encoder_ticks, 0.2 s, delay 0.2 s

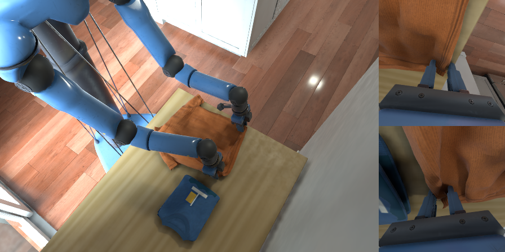R joints -15 29 69 -2 -86 9, 637 -77 17, 21 3 -98, -10 99 0, 28. L joints -4 27 73 -1 -88 4, 641 179 17, 21 0 -98, 0 100 0, 29. Torso joints 641. Base. Camera 757 -416 1135, -26 38 -89, 87 49 -5
1882,2377,2838,2030,1066,2148,28,2001,2354,2878,2037,1048,2093,29,641,0,0,2048

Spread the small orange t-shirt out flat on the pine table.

1882,2378,2835,2029,1068,2148,18,2001,2355,2876,2037,1048,2093,18,640,0,0,2048
